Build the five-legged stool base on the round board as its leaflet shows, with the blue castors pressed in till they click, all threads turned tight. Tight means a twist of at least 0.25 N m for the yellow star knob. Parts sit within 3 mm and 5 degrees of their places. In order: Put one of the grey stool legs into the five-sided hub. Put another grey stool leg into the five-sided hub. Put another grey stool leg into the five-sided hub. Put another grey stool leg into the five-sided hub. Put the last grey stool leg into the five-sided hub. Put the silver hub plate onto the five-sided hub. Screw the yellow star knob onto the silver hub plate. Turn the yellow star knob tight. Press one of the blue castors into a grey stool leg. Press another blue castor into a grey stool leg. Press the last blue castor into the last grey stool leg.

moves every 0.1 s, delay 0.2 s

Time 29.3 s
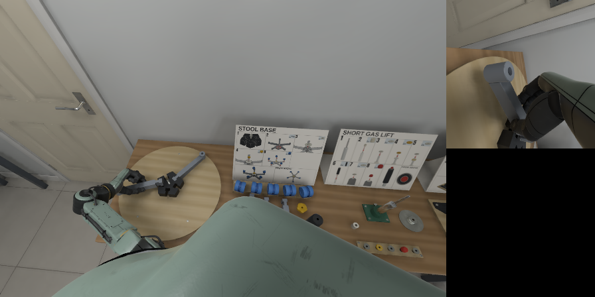C554 R406721350561578515477499597020t520534648i531573650m508573650r486552567e451658264 E439554

hold
R500500500
R500502499
R499505499501500500500
R499507500
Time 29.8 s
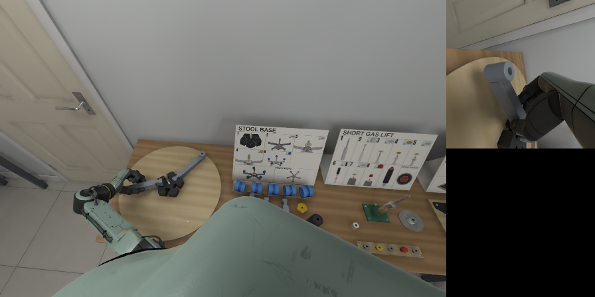C554 R406721350561578515477499597020t520534648i531573650m508573650r486552567e451657264 E439554

R499508500
R500512500
R500516500
R500518500
R500517500
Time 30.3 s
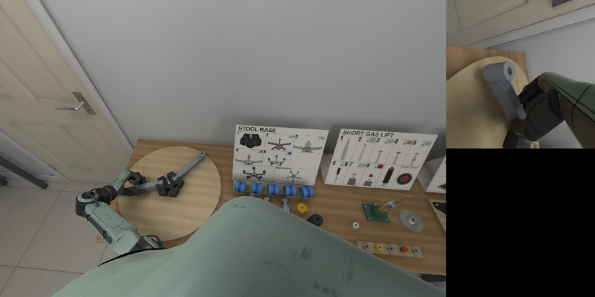C554 R406726350561578516477498597020t520534648i531573650m508573650r486552567e449656265 E439554

R500511500
hold
hold
Rt503523493i498487496m499489496
R500500500500500500500t501508499i499496499m500496499
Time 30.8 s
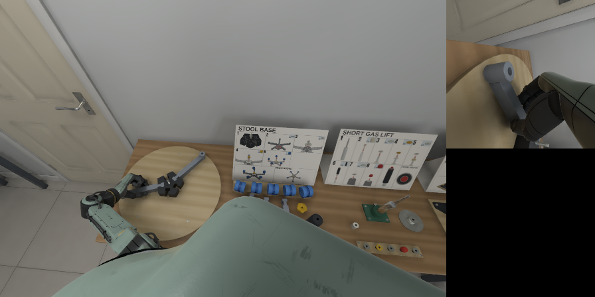C554 R406732351561578516478498597020t520534648i531573650m508573650r486552567e447655266 E439554

Rt500499500i500501500m500501500
R500499500
R500494500i500501500
R500487500t500500499i500501500m500501500
R501476500t500498500i500503500m500503500
R504468499500501500500t500494500i500509500m500508500r500498504
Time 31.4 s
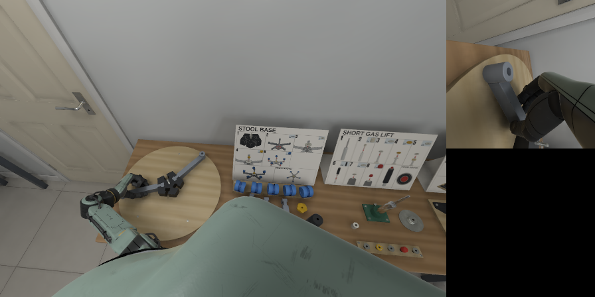C554 R406730350561578516477498597024t520531649i531575650m508575650r486552567e448656265 E439554

R513468498500504499500t500492501i500511500m500511500r501497507
R524474497500507499500t500490500i500512499m500512500r501497509
R536482496500511499500i500509499m500509500r501498507
R546488494500514499500t500496500r500500505
R551491493500516499500t500499500r500500503
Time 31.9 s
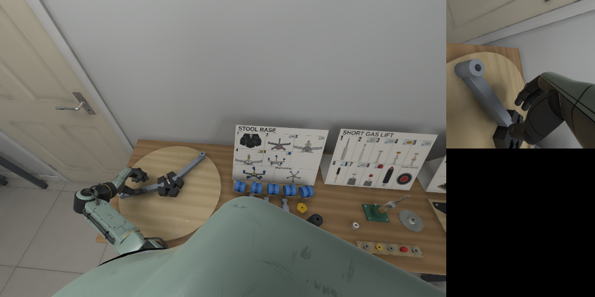C554 R414715349562578512485497599046t519522649i531587650m508588650r487549575e456660262 E439554

R553493493499517498500t500501500r500500502
R553494494499518498500
R553496494499518498500r500500501
R553497494500518498500
R553498494500518498500
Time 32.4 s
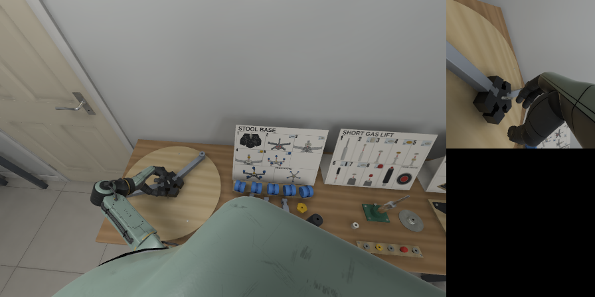C554 R441711345562578492515498599051t519521648i531591649m508591650r487548579e467665259 E439554

R553499493499518499500
R553500493499518499500
R554501494499518498500
R554502494499518498500
R554503493500517499500
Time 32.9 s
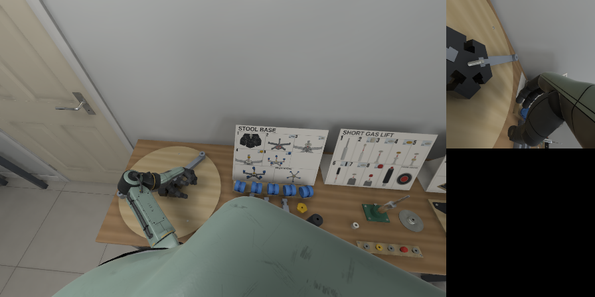C554 R473710339556577469550499587051t519521648i531591649m508591650r487548580e476667258 E439554

R554503492500517499500
R554504492499517498500
R554505493499516498500
R553505493500516499500
R554505492500516499500
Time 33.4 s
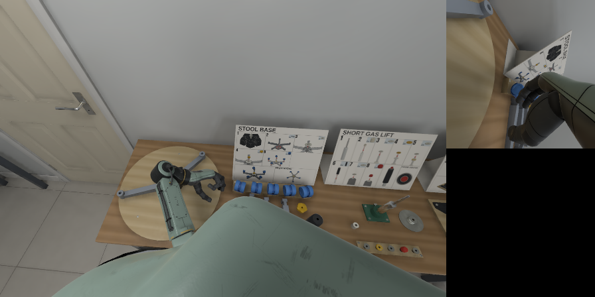C554 R499712335545576453573500569051t519521648i531591649m508591650r487548580e483667258 E439554

R554506491500515498500
R554507492500515498500
R554507492500515499500
R554507492499515499500
R554507491499515499500
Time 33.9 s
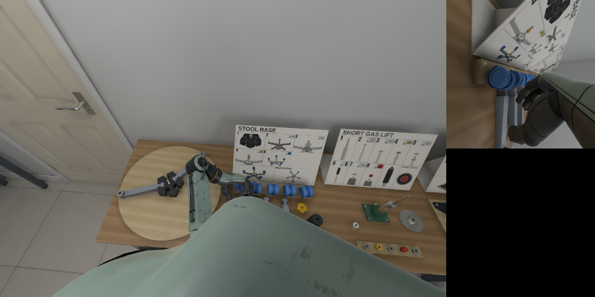C554 R527715329529576441590500544051t519521648i531591649m508591650r487548580e490667262 E439554

R554507491500515499500
R554507491500515499500
R554507491500515499500
R553507492500514499500
R549506492500513499500
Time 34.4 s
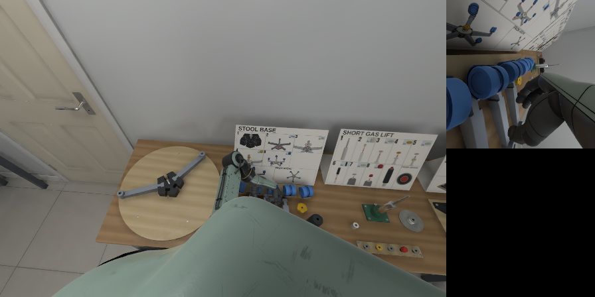C554 R556719324510575434599501516051t519521648i531591649m508591650r487548580e501663272 E439554

R537504494500511499500
R524503496500507499500
R512501498
hold
hold
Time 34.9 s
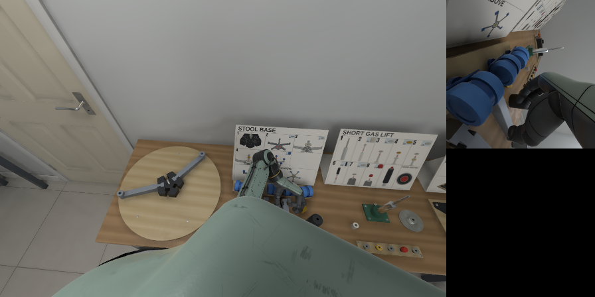C554 R575721320497574433600501496051t519521648i531591649m508591650r487548580e511657280 E439554

hold
R500510496t500501500i500499500m500498500
R500520492t500505500i500496500m500495500
R500525491m500495500
R500524492t500504500i500496500m500495500
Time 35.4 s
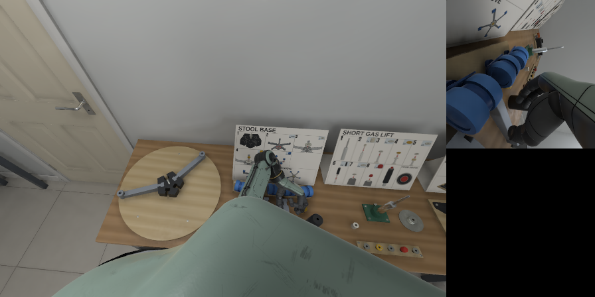C554 R575724319497574433600500496050t519522648i531591649m508590650r487548580e511658279 E439554

R500520493t500503500i500496500m500495500
R500516495501500500500t500503500m500495500
R500509497t500503500i500496500m500495500
Rt500504500i500496500m500495500
Rt500504500m500495500
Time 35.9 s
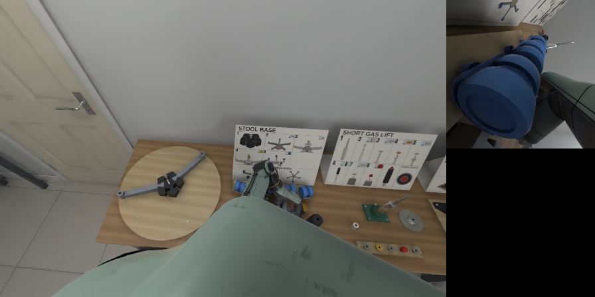C554 R575735315498574433600500496036t520528649i531584649m508582650r487548580e512658279 E439554

Rt500504500i500496500m500495500
Rt500504500m500495500
Rt500504500i500496500m500499500
Rt500499500i500496500
Ri500496500
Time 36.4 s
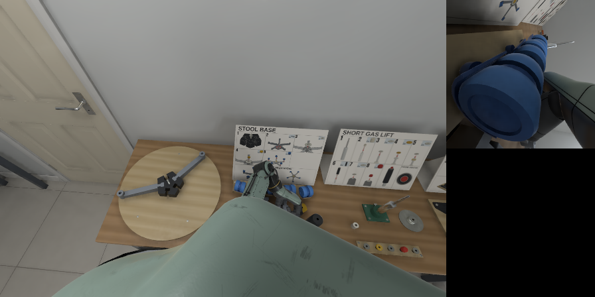C554 R576735315498575434600499496027t520533649i530581650m508575650r487548580e511658279 E439554

Ri500495500
Ri500495500
Ri501495500
Ri501494500
Ri501494500
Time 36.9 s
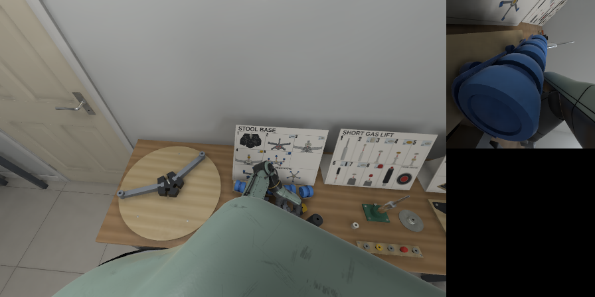C554 R576735315498575434600499496026t520531649i530577650m508576650r487548580e511658279 E439554

Ri500493499
Ri500492499
Rt500507499i500494498m500496499
Rt501520495i499490496m499491496r500500497
Rt503531490i498485494m499486494r500500496
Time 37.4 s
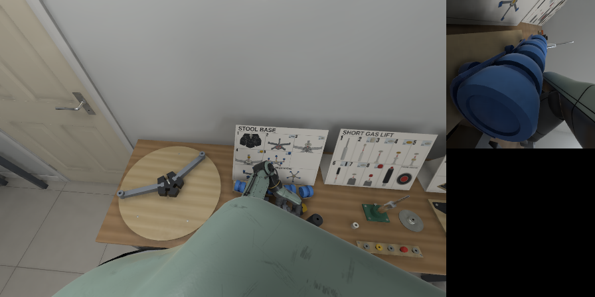C554 R576735315498575434600499496024t520531649i531573651m508575650r487548580e511658279 E439554

Rt503532489i497483494m499487494
Rm499486494r500500496
R499501499
R499492498500500500500i498482494r500500497
R499482496r500501497
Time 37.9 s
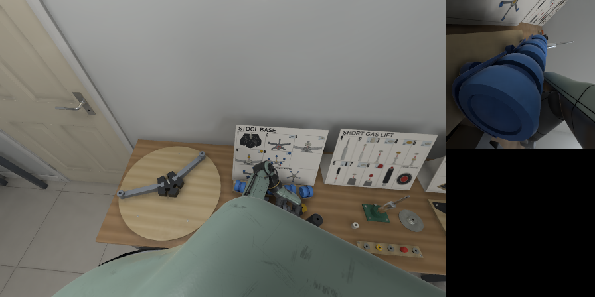C554 R576735315498575434600499496020t519534648i530573650m508573649r487548574e511658279 E439554

R493474498500496500500t503524492i498486495m500489495r500501497
R484472498500491500500t503523493i498487495r500501497
R473478502500485500500t503526492i497485495m499488495r500501497
R464486506499481500500t503530490i497484494m498487494
R460490508499478499500t503531489i497483494m498486494r500501498
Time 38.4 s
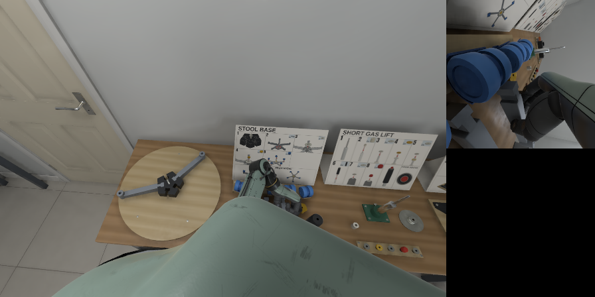C554 R569723315507576435600499510020t519534648i531572650m509573649r487550569e503664267 E439554

R460492509499478499500r499502499
R460492508499478500500
R460492509499478501500
R460493509499478501500
R461493509500478500500
